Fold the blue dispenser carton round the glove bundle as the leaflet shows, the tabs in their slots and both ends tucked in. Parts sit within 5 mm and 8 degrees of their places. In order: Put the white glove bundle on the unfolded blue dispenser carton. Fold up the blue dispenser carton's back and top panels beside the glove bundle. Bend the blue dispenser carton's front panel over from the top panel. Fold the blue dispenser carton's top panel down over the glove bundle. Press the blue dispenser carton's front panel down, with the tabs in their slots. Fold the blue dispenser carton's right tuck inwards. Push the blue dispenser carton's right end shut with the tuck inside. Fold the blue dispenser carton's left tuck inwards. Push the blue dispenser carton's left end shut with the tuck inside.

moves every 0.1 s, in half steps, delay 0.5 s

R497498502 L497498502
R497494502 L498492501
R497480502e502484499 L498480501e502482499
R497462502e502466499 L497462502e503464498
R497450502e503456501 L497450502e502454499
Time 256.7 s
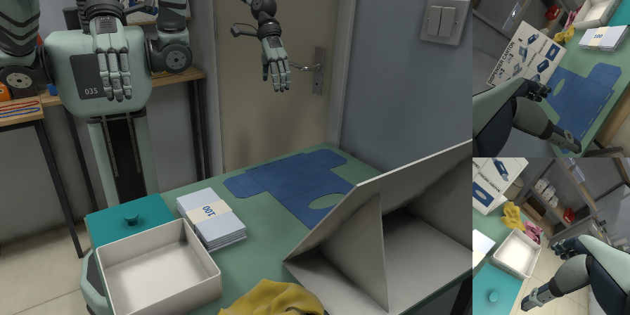C530 R448551403500600500528500404080t513490603i518589604m503590605r489590602e382505462 L520575479499600500473500596081t513510603i518411604m503411605r489410602e462491506

R497446502e507458503 L497446502e498456501
R497450502e506460501 L497450502e498458501
R497456502e503460498 L498456501e502458499
R498470501e498460494 L497468499e508460494
R497486499e498476494 Le510476493
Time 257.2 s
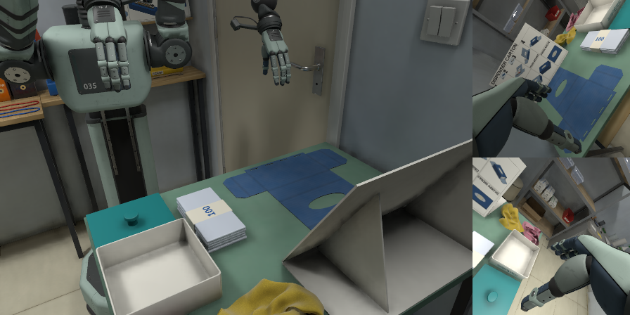C530 R448545403500600500528500404080t513490603i518589604m503590605r489590602e382501462 L520570479499600500472500596081t513510603i518411604m503411605r489410602e462487507

hold
R497500502
hold
hold
hold
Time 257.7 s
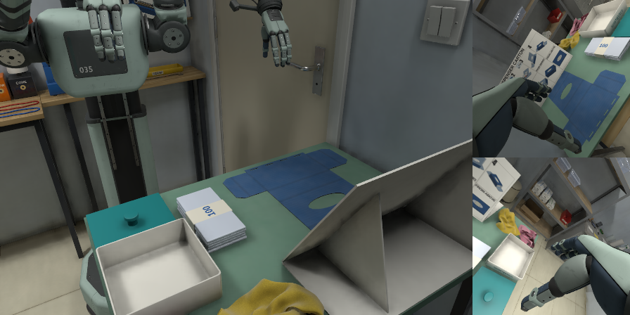C530 R448534403500600500528500404080t513490603i518589604m503590605r489590602e382489462 L520559479499600500473500596081t513510603i518411604m503411605r489410602e462475507

Rt500497499i500504498m500501499
Rt500490495i500511494m500507496r500504498
Rt500484491i500515491m500515491r500511494
Rt499483488i500519486m500516489r500514491
Rt499488490r500514490
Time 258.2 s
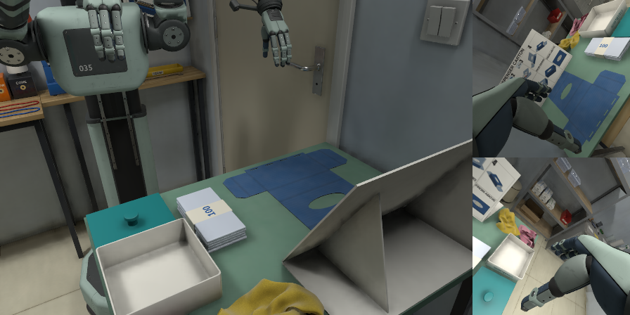C530 R448534403500600500528500404080t513490603i518589604m503590605r489590602e382488462 L520559479499600500473500596081t513510603i518411604m503411605r489410602e462474506

Ri500507492m500508493
Rt499498497i500503496r500507494
Rt500499499i500501499
R494500502t501501501i500499501m500499502r500498502 L494498499t500499501i500502501m500502500r500502500
R480512499502494499500t501504504i500496504m500496504r500495504 L481502479500504500500t500496501i500505501m500505500r500505500e491508465
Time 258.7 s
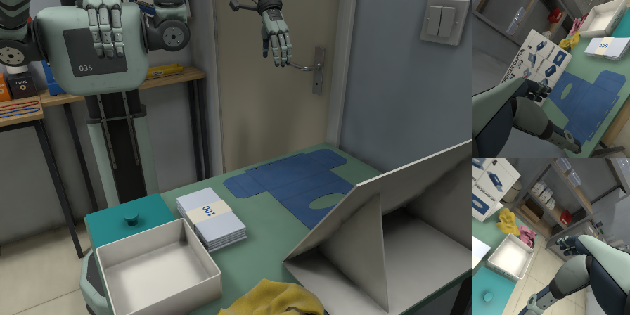C530 R448534403500600500528500404080t512473593i518605595m503604596r489601595e382488462 L520559479499600500473500596081t513510603i518411604m503411605r489410602e462474506

R463524498502486499500 L467504454499506498500r500505500e482518430
R448536494502482496500t500504503i500496504m500495504r500496503 L451508430499508498500t500494501i500505500m500505500r500505500e468524420
R438542493504478495500t500503502i500495503m500496503 L439510416500512500500t500493500i500505500m500505500r500505500e460522433
R433546497505476497500 L437512412500512500500t500494500i500505500m500505500r500505500
R432548499505474497500t500502501 L440512413499512498500t500496500i500505500m500505500r500505500
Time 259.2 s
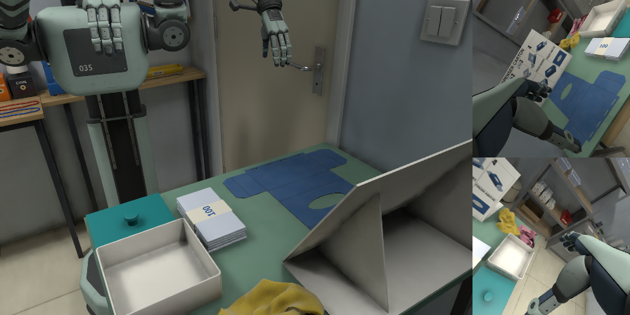C530 R448535403500600500529500404080t512470590i518609590m503609592r489608590e382488462 L519559478499600500473500596081t513509604i518412605m503411605r489411602e462474506

R432550499504474495500t500501500m500499500 L440514413499512498500t500495500i500505500m500505500r500505500e455520465
R430550496504474495500t500510505i500494503m500496501 L438514411499512498500t500494500i500505500m500505500r500505500
R430550496504474495500t500500501i500500501m500500501 L437514410498512501500i500505500m500505500r500505500e463518477
R432550495505472497500t500503502i500499501m500499501 L437514410498512501500t500495500i500505500m500505500r500505500e476508492
R433550497505472497500t501514506i500492503m500495502 L440512410499512498500t500495500i500505500m500505500r500505500e488498503
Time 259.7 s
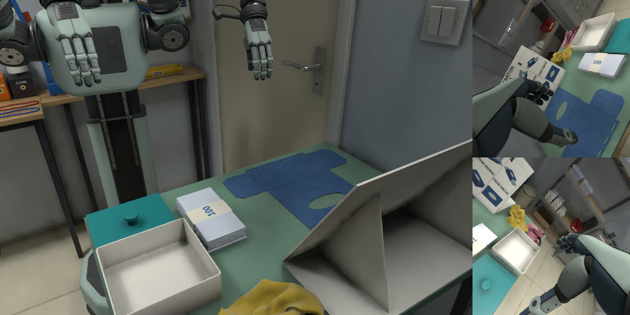C530 R433545401502600503546502411080t512475594i518602595m503603597r489603594e361486452 L506562458499600500482500598068t513501604i518421605m503420605r490419602e453480489

R433548497503474498500t500498498i500502499m500501499 L441512412499512498500t500495500i500505500m500505500r500505500e499496503
R433550497502474496500t500495497 L441512415498512501500t500495500i500505500m500505500r500505500e512500499
R435550496504474495500 L441512412498512501500t500496500i500505500m500505500r500505500e520504494
R435550496505474497500i500502499 L440514410499512498500t500496500i500505500m500505500r500505500e527506487
R435548496505474497500 L441514412499512498500t500496500i500505500m500505500r500505500e529512478
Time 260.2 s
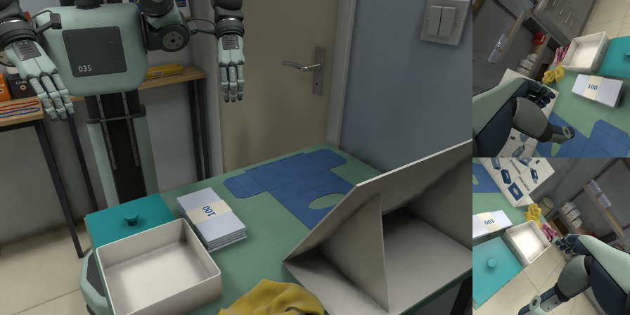C530 R415559399504600508567503426080t512479597i518600597m503602598r489603594e336492444 L490567433500600500493500600053t513494604i518429605m504427605r490427602e442484483

R433550497505474497500 L441514412499512498500t500496500i500505500m500505500r500505500e528522467
R433548497504474495500 L442514413497512499500t500496500i500505500m500505500r500505500e520532458
R435548496502474496500 L441514412498512501500t500496500i500505500m500505500r500505500e509542448
R435550496503474498500 L441514412500512500500t500496500i500505500m500505500r500505500e501552444
R437546496503476498500 L441514412499512498500t500496500i500505500m500505500r500505500
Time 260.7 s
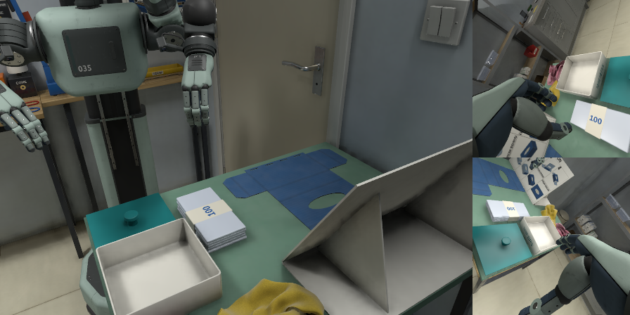C530 R397573397505599512583503444080t512477596i518602596m503603597r489603594e318503441 L473571409500600500505499600039t513487604i517436605m504435605r490435602e445484482

R443542497505476497500 L445514417497510499500t500496500i500505500m500505500r500505500
R451536499503480498500 L451510430498510501500t500496500i500505500m500505500r500505500
R461530499502484499500 L462508446500508500500t500495500i500505500m500505500r500505500
R479516502 L481504472t500495500i500505500m500505500r500505500
R495502503500498500500 Lt500495500i500506500m500505500r500505500
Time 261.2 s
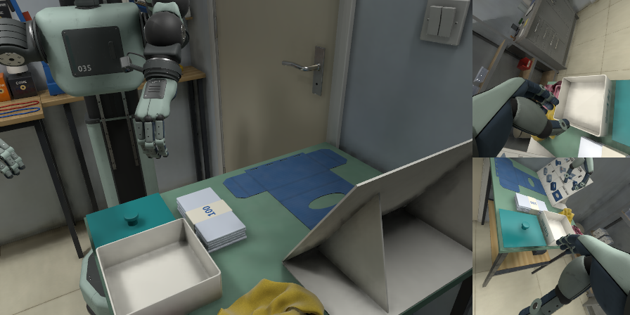C530 R381585395505598517593501464080t512477596i518602596m503603597r489603594e306513441 L459574387500600501515499599027t513482604i517443605m504442605r490442602e449493471

Lt500495500i500506500m500505500r500505500
Lt500495500i500506500m500505500r500505500
R501498502500500500500 Lt499495500m500505500r500505500
L501500502t499495500m500505500r500504500
Lt500495500 B500500503
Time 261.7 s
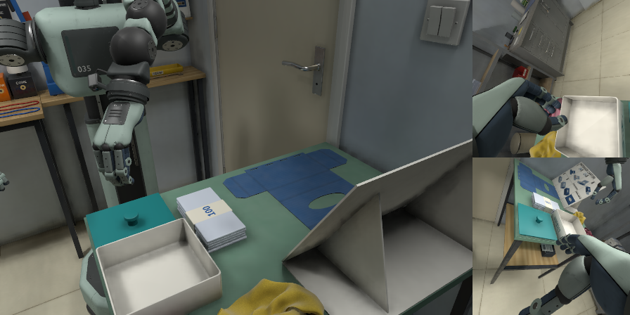C530 R369594394505598520598500479080t512477596i518602596m503603597r489603594e303518440 L448578369501600501522499598012t513475605i517451606m504450605r490450602e449506461

Lt500495500 B501502511
Lt501494498i500504499m500502499 B503503523
Lt502484493i499510496m500504497 B505505536
Lt502485494 B506507548
Lt501489496i499507498m500503499 B507508557
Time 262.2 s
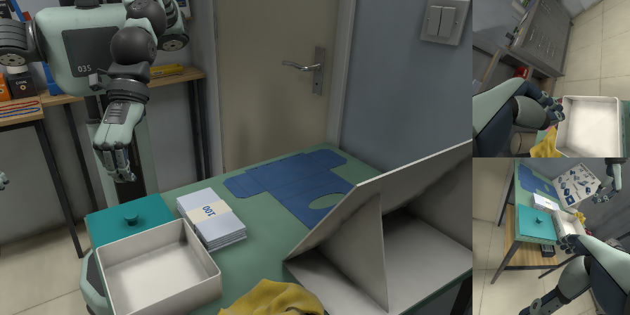C530 R369594394505598520598500479080t512477596i518602596m503603597r489603594e303518440 L448577369500600500522500598000t512468605i517458606m504457606r490457602e449506461

Lt501498499i500501499m500500501 B508509564
Li501501500 B509510571
Lm500500499 B510511576
Lm500501499 B510511579
B509511578
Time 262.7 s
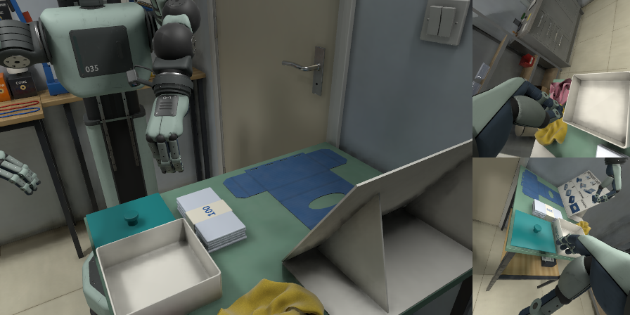C530 R388594391502598521600500491080t512477596i518602596m503603597r489603594e315518430 L469578376501600501510499600000t511464604i517459605m503460604r490458602e458506465

Li499502499 B509511576
Li499502499 B509511571
B509510566
B507508558
B506507548
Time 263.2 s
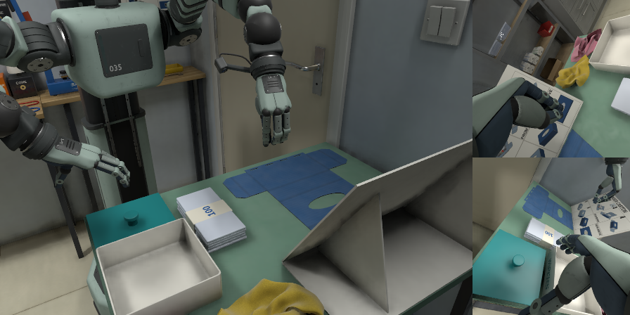C530 R432594392496598521598500519080t512477596i518602596m503603597r489603594e350518410 L514578399500600501482499598000t512465604i519458606m503459605r490458602e478506482

B505505538
B503503525
B502502514
hold
hold
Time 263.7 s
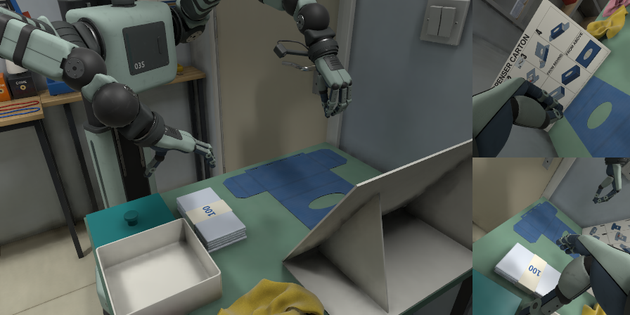C530 R470594403491598519591500542080t512477596i518602596m503603597r489603594e387518401 L548578431500600501459500591000t512465604i518458605m503459605r490458602e493506503

hold
hold
hold
hold
Lt501496499i499503499 E490501
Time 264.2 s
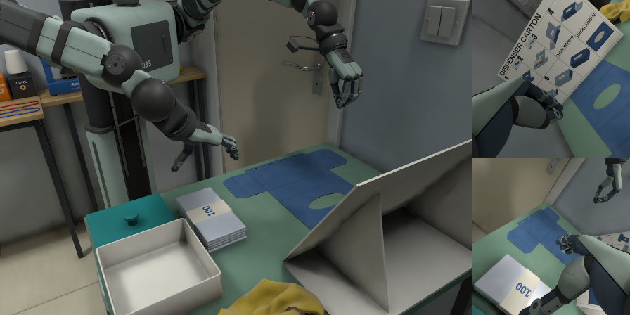C530 R479594408490598518588500548080t512477596i518602596m503603597r489603594e399518400 L555577440500600500453500588000t512465604i518458605m503459605r490458602e497506510

E465503
E432505
E406507
Lt501497499i500503499 E396508
E406507
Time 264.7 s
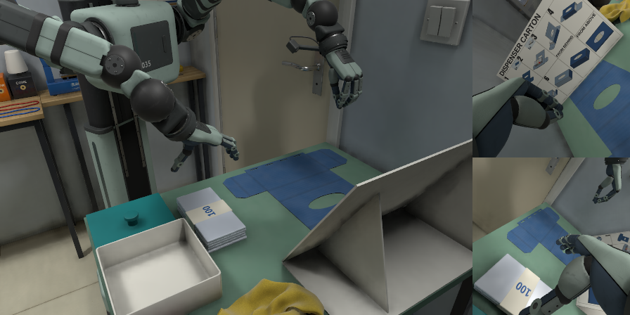C530 R479594408490598518588500548080t512477596i518602596m503603597r489603594e399518400 L555577440500600501453500588000t512465604i518458605m503459605r490458602e497506510

E436505
hold
hold
hold
hold
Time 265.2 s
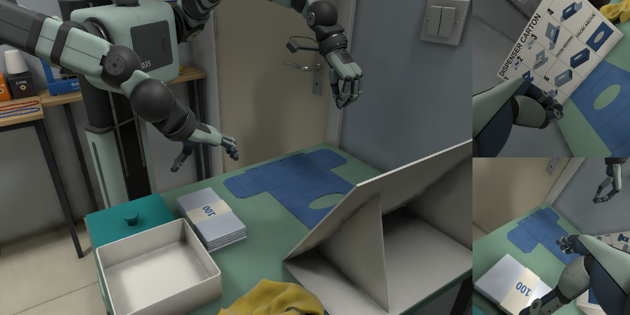C530 R479594407490598518588500548080t512477596i518602596m503603597r489603594e399518400 L555577440500600501453500588000t512465604i518457606m503459605r490458602e497506510

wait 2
R500522500
R502550499
R501570497
R503578496
R503570496
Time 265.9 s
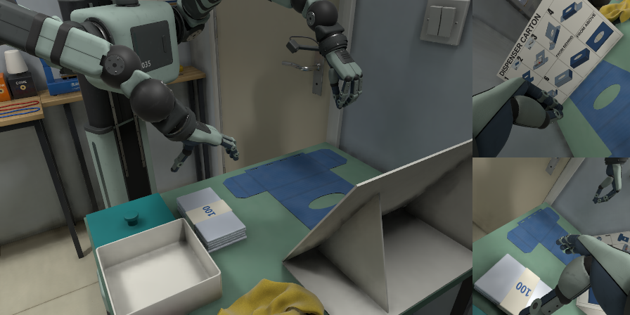C530 R479594407490598518588500548080t512477596i518602596m503603597r489603594e399518400 L555577440500600501453500588000t512465604i518457606m503459605r490458602e497506510

R501558497
R498532501
R499510503
hold
hold
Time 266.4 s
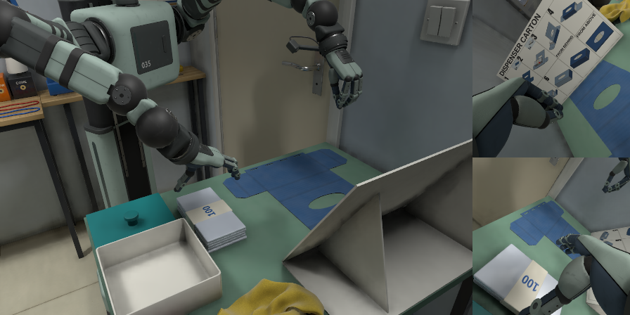C530 R480607406490598519588500548080t512477596i518602596m503603597r489603594e404524398 L555577440500600501453500588000t512465604i518457606m503459605r490458602e497506510

hold
hold
R498496505
hold
hold
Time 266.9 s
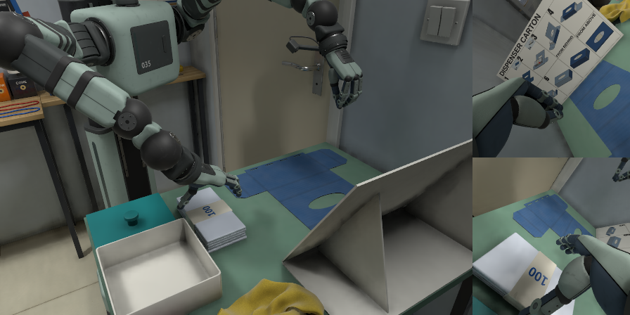C530 R480616406490598518588500548080t512477596i518602596m503603597r489603594e407528397 L555577440500600501453500588000t512465604i518457606m503459605r490458602e497506510

hold
R501514502498498501500
R502530499
R502536499
R500532500
R499526503
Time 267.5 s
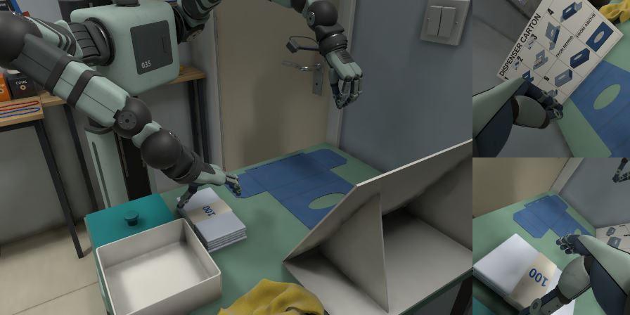C530 R480615406490598518588500548080t512477596i518602596m503603597r489603594e407528397 L555577440500600501453500588000t512465604i518457606m503459605r490458602e497506510

R497522504 L497498504
hold
R499502503
hold
hold
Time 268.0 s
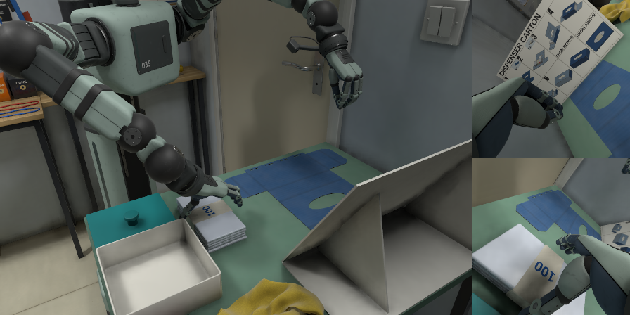C530 R480623406490598518587500549080t512477596i518602596m503603597r489603594e410531397 L555577440500600501453499588000t512465604i518457606m503459605r490458602e497506510

Rt501501501i500498501m500499501r500498501
Rt501505504i500494504m500495504r500495504
Rt500508506i500491506m500492506r500492506
Rt500510506i500490506m500490506r500490506
Ri500489506m500489505r500489505
Ri500496502m500488503r500488503
Ri500499500m500489501r500489501
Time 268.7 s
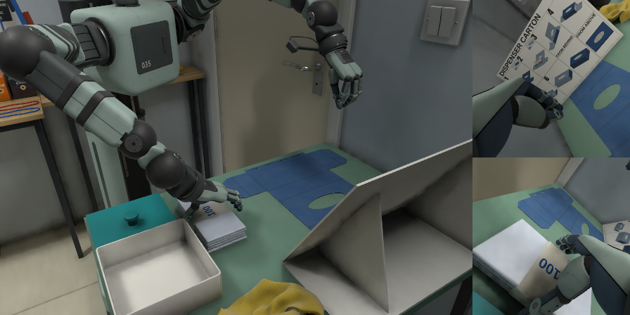C530 R480626406490598518587500549080t512477596i518601597m503602597r489602594e411533397 L555577440500600501453500588000t512465604i518457606m503459605r490458602e497506510

Rt500514505i500495502m500501500r500499500
R499500503t499524506i500491503m500501500r500499500
Rt498531506i500487503m500499500
Rt498528505i499485504m500495500r501495502
Rt498526505m501494501r501493502
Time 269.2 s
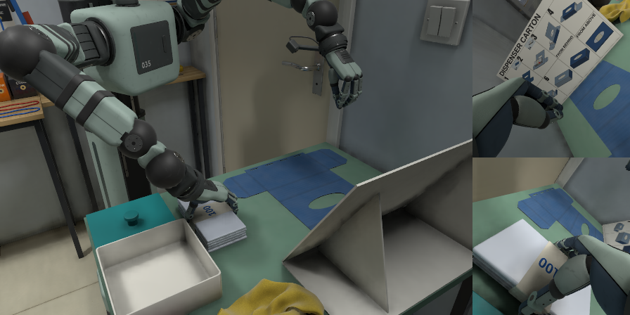C530 R481625406490598518587500549080t513483601i518592603m503589605r489588602e411533397 L555577440500600501453500588000t512465604i518457606m503459605r490458602e497506510

hold
Rr500494502
hold
R499498503
R499492503t498526505i500486504r501495501
R499480503
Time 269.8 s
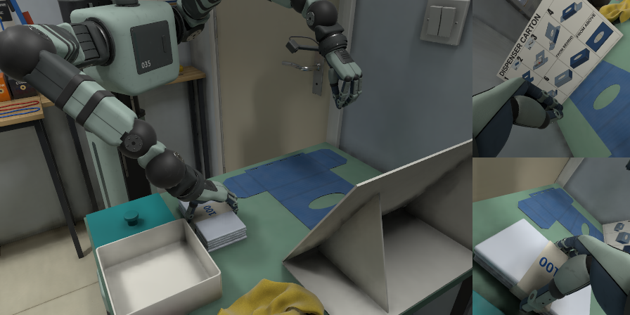C530 R480625406490598518587500549080t513487602i518592603m503591604r490590601e411533397 L555577440500600501453500588000t512465604i518457606m503459605r490458602e497506510

R500458504
R500440504
R504430509500504500500e482472504
R512432516500510500500e482476504
R524450526500520500500
R531470534501528502500
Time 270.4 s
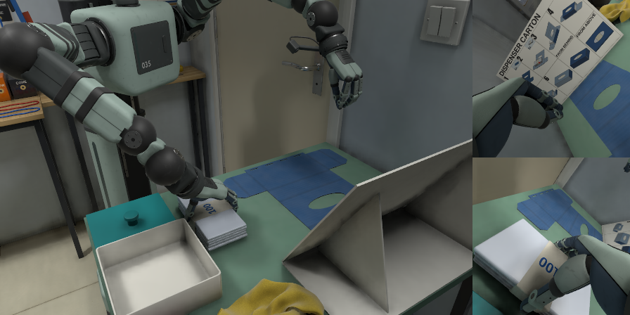C530 R480623406490598518587500549080t512487602i518592603m504591604r490590601e410532397 L555578440500600501453499588000t512465604i518457606m503459605r490458602e497506510

R538490542501532502500
R541500545500534500500t500525505i499485504m500494501
R542506547499538498500
R542510547499538498500
R540512547500538500500
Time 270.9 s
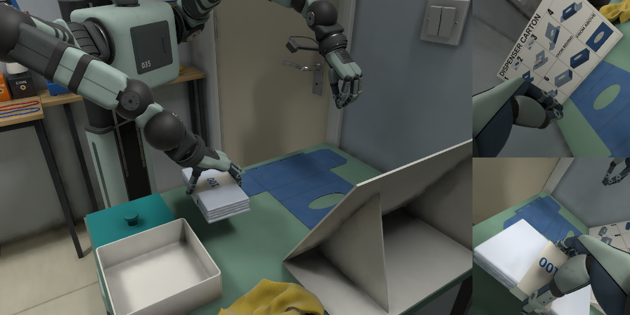C530 R484608410492598519592500539080t512487602i518592603m504591604r490591601e405525398 L555577440500600501453500588000t512465604i518457606m503459605r490458602e497506510

R542512547500538500500
R542510547500538500500
R542512547498536501500
R542512547497536499500e572506526
R542512547499538498500e574508531
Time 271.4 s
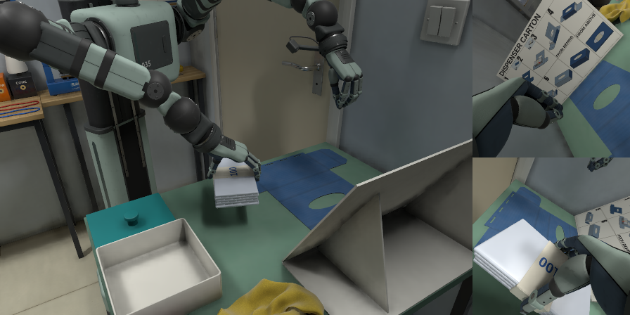C530 R495609421498598521600500507080t512487602i518592603m504591605r490590601e410525399 L555577440500600501453500588000t512465604i518457606m503459605r490458602e497506510

R542510547500538500500e579506540
R542510547500538500500t501524505r500494502e582508547
R542512547497538499500
R542512547497538499500
R542512547500538500500
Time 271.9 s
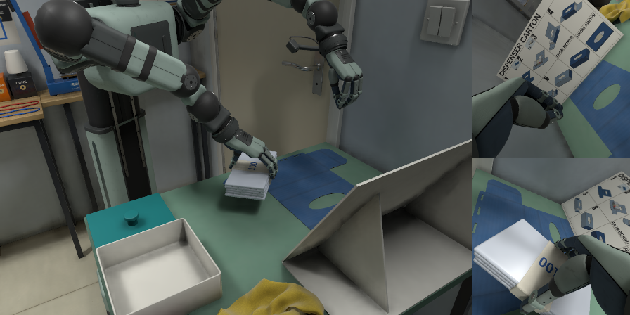C530 R507613433505598520596500472080t512487602i518592603m503591605r490590601e426525404 L555577440500600501453500588000t512465604i518457606m503459605r490458602e497506510

R541510545500538500500
R541512545500538500500
R541512545499538498500
R540512543497536499500
R534512539500532500500t498524504i499484504r501495501
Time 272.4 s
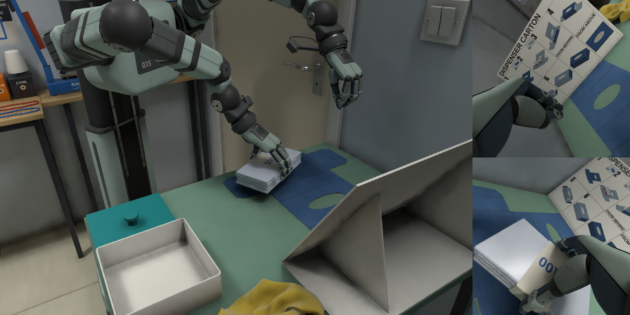C530 R519617446512598516581500441080t513487602i518592603m503591605r489590602e448527417 L555577440500600501453500588000t512465604i518457606m503459605r490458602e497506510

R525512530500524500500
R515510517499516498500
R504504509
hold
hold
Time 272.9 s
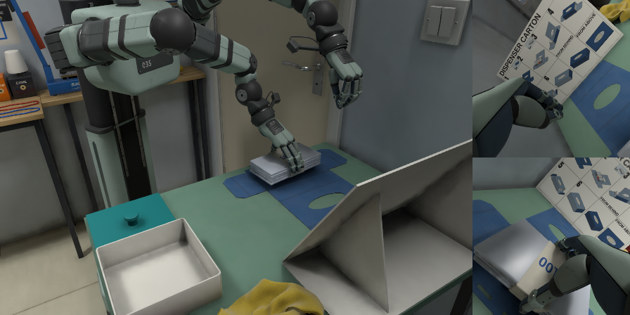C530 R530621457517598512556500417080t513487602i518592603m503591605r489590602e464533439 L555577440500600501453500588000t512465604i518457606m503459605r490458602e497506510

hold
hold
hold
R497498499
hold
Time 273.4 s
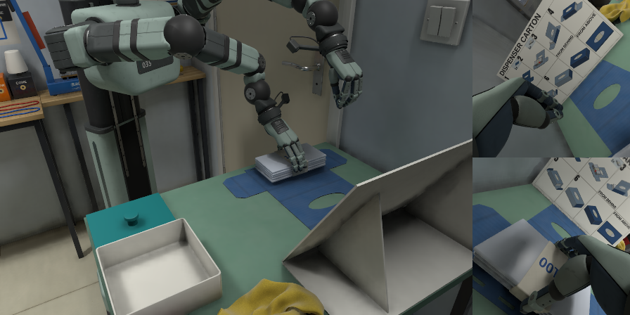C530 R533623461518598510548500412080t512487602i518591603m503590605r490590602e468538449 L555577440500600500453500588000t512465604i518457606m503459605r490458602e497506510

hold
R496500500
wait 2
R495500498
R491504495
R488508494500498500500
R491508495
R494506496
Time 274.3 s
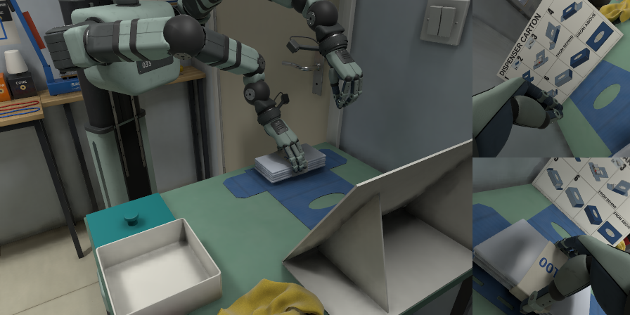C530 R533623460518598510548500412080t512487602i518591603m503590605r490590602e468538448 L555577440500600500453500588000t512465604i518457606m503459605r490458602e497506510

R496504500t500523505m500495500
hold
R498500501
hold
hold
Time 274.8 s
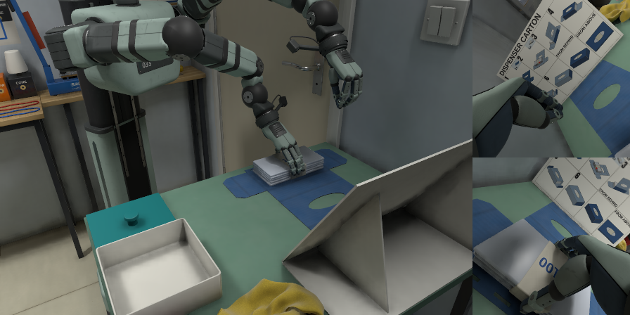C530 R531624459518598510549500413080t512487602i518591603m503590605r490590602e468539447 L555577440500600500453500588000t512465604i518457606m503459605r490458602e497506510

R498502501t500518504i500489503m500497500r500497501
Rt500506502i500496501m500499500r500499500
Rt500499500i500501500m500501500r500501500
hold
Rt500499499i500501499m500501499r500501500
Rm500501499r500501500
Rt500498498i500502498m500503498r500503498 Lt500497499
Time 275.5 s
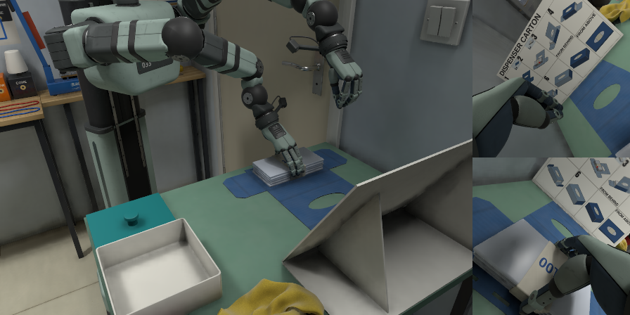C530 R531625459518598510549500413080t512486602i518591603m503590604r490590602e468539446 L555577440500600500453500588000t512465604i518457606m503459605r490458602e497506510

Rt500494496i500507495m500507496r500508495
Rt502493495i500509494m500509495r500508495
Rt500495496i500506496r500508495
Rt500498498i500502499
Rt499500500
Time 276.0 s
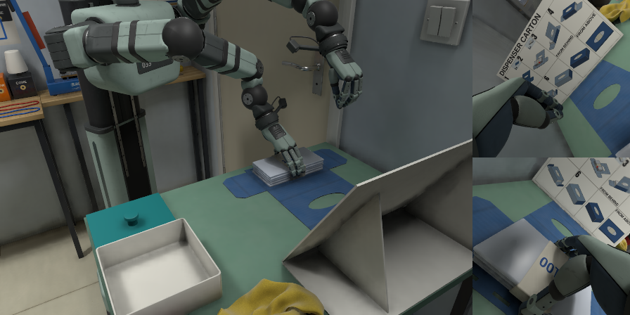C530 R531625459518598510549500413080t513484601i518593602m503592603r490592601e468539447 L555577440500600500453500588000t512465604i518457606m503459605r490458602e497506510

hold
hold
Lt501497499
hold
R498494501
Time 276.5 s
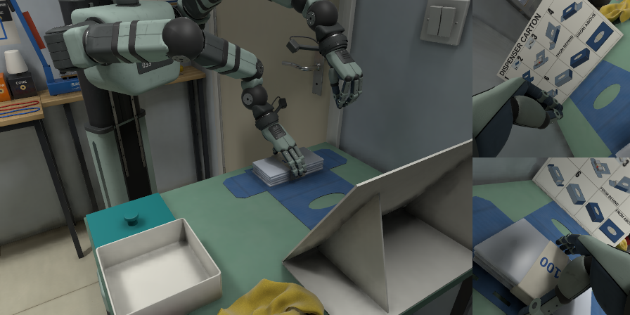C530 R531625459518598510549500413080t513477596i518601597m503601598r489602595e468539447 L555577440500600500453500588000t512465604i518458606m503459605r490458602e497506510

R498486501
R496476500
R496470497498496501500
R498470492498492501500
R497478484498484501500e487488468
R497488475498476501500
R499494470496470502500
R499498465495466503500
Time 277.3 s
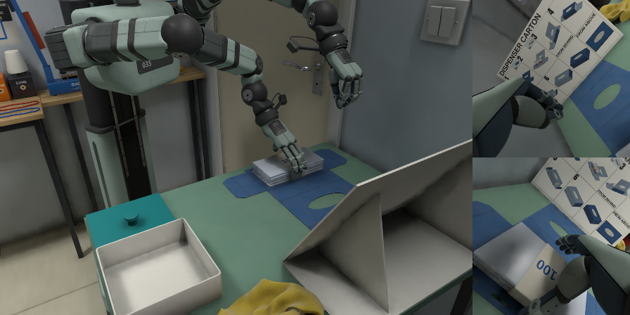C530 R531622459518598510549500413080t513477596i518601597m503601598r489602595e468537446 L555577440500600500453500588000t512465604i518458606m503459605r490458602e497506510

R498502463496464502500
R499500465496464500500
R499500465496464500500
R499502465496464502500
R498500463495464503500
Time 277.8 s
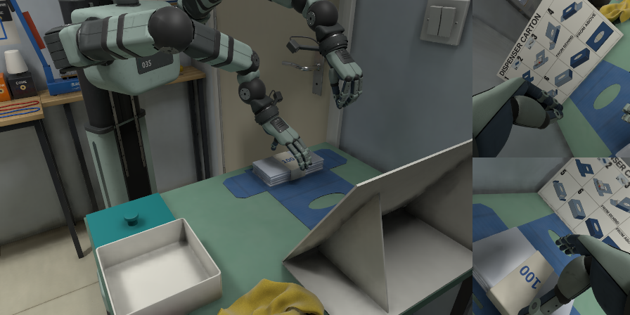C530 R531618453515598510566498425080t513477596i518601597m503601598r489602595e464533438 L555577440500600500453500588000t512465604i518458606m503459605r490458602e497506510

R499500465495464503500
R499502465496464502500
R499502465496464500500
R499500465496464500500
R499500465496464500500
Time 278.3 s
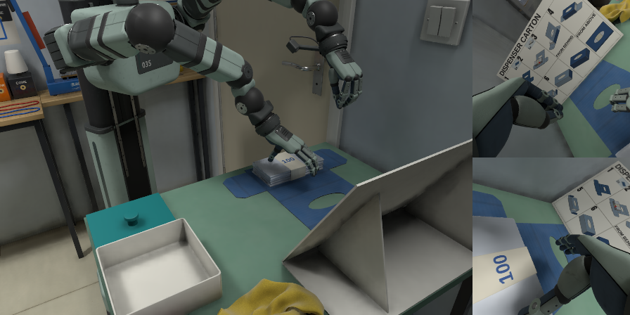C530 R532619443510599510587496451080t513477596i518601597m503601598r490602595e456530426 L555577440500600500453500588000t512465604i518458606m503459605r490458602e497506510

R499500465495464503500
R499502465495466503500
R499500465495466503500
R499502465496464502500
R500502467496464500500
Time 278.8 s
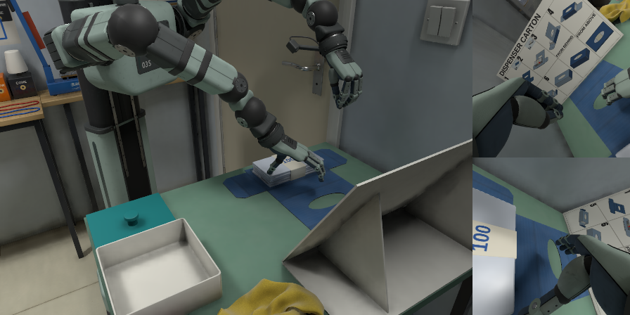C530 R532620433506600508598496482080t513477596i518601597m503601598r490602595e450529419 L555577440500600501453500588000t512465604i518458606m503459605r490458602e497506510

R500500467494464501500
R500500467495466503500
R498502468496468502500
R499500474496472502500
R499500479496476502500
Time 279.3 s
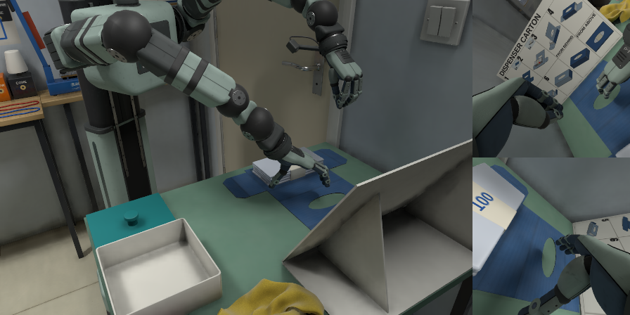C530 R532620423502600505599497516080t513477596i518601597m503601598r490602595e448531416 L555577440500600501453500588000t512465604i518458606m503459605r490458602e497506510

R499498489
R497498499500496500500
hold
hold
hold
